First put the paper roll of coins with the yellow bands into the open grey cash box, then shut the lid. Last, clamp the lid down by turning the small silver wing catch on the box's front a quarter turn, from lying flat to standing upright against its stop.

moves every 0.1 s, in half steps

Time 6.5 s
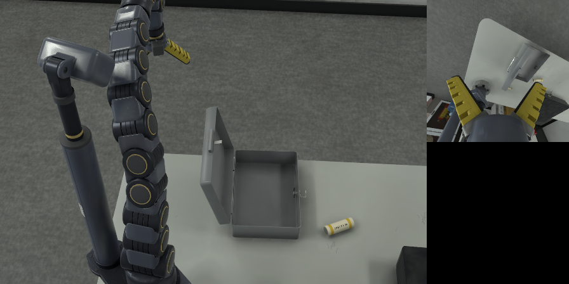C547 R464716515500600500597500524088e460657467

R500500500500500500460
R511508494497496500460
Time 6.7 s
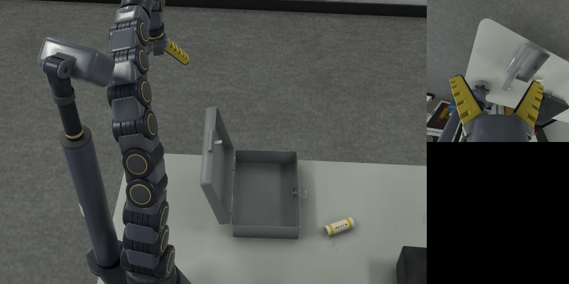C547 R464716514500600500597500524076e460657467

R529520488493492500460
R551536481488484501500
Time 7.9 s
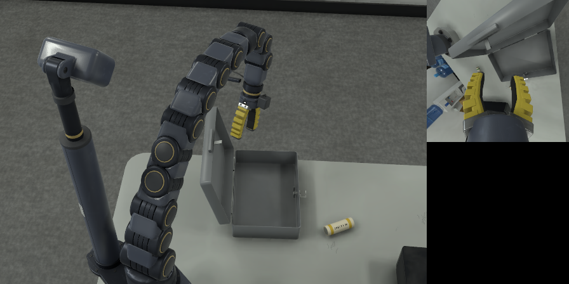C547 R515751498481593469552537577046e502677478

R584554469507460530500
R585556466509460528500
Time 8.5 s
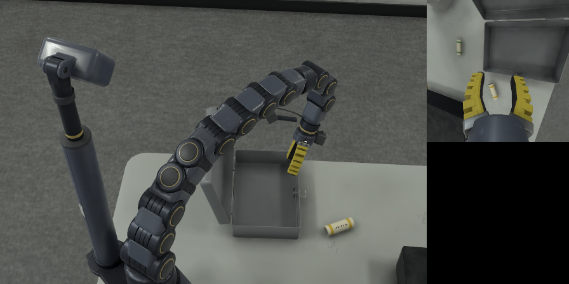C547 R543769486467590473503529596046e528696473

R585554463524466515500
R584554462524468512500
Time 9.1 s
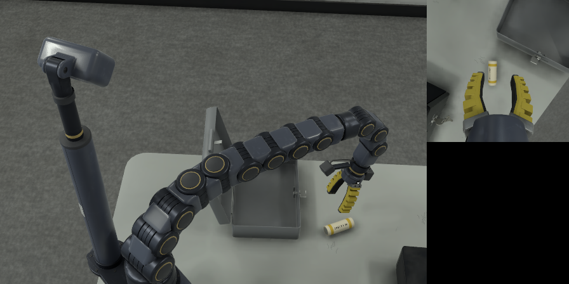C547 R570787473465593485469504595046e547718463

R540536477512488499500
R522522489507492500500
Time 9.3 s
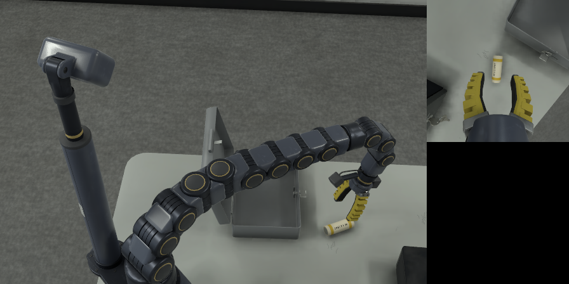C547 R574791471466593487466500594046e550723460

R511508494
hold
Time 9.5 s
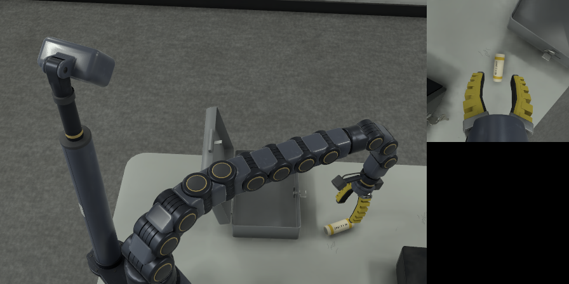C547 R574791470466593488465500594046e551725459

hold
R498504501
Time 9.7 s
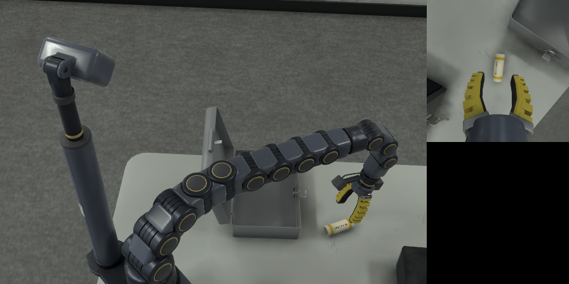C547 R574791470466593488465500594046e551725459

R496518501
R493532500
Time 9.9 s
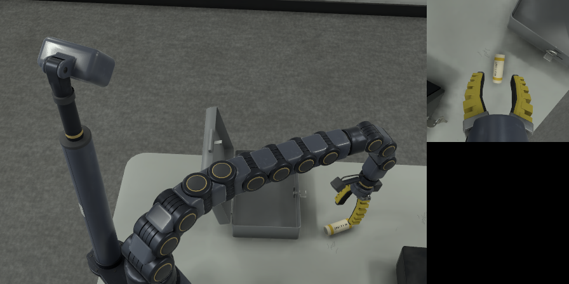C547 R574794470466593488465500594046e551726460

R490544500
R490548500
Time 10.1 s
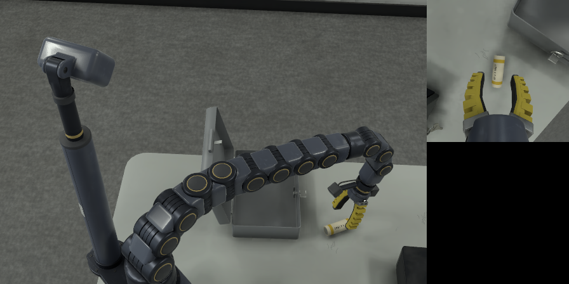C547 R573799470466593487465500594046e551728460

R493544498
R496536498500498500500
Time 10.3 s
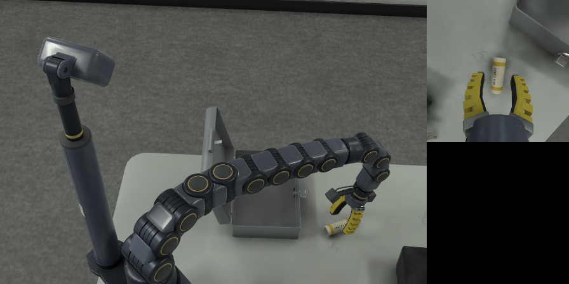C547 R572804470466593487465500594046e551732460

R497530500
R497526500500500500460
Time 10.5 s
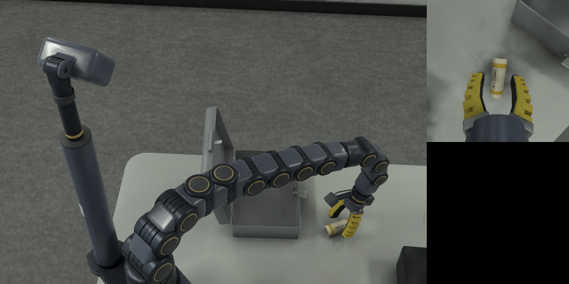C547 R572807470466593487464500593046e551734460

R497518500500500500460
R498510501500500500460
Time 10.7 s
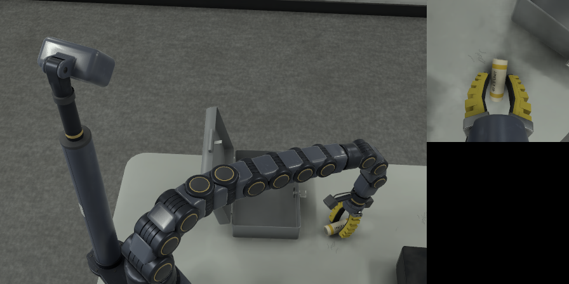C547 R571808470466593487464500593024e551736460

R500504500500500500470
hold
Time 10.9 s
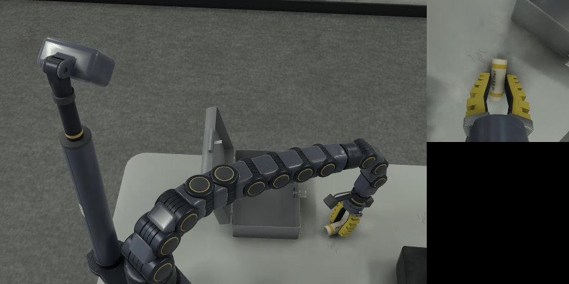C547 R572808470466593487464500593022e551736460

hold
hold
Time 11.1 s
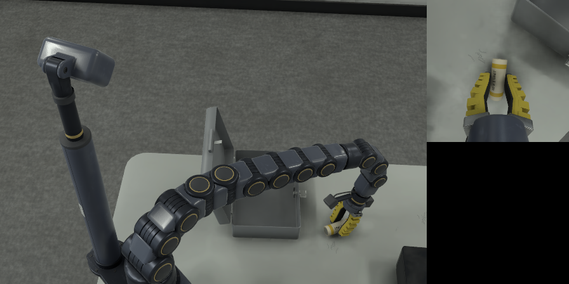C547 R572808470466593487464500593021e551736460

hold
hold
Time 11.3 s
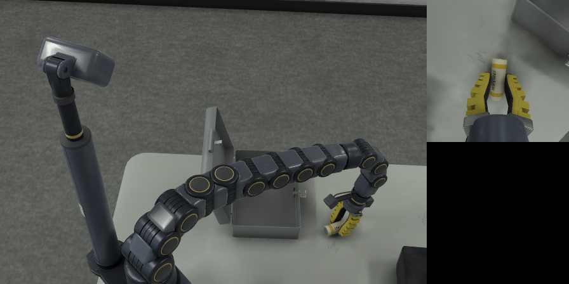C547 R572808470466593487464500593021e551736460

R490486497
R482464496500496503500
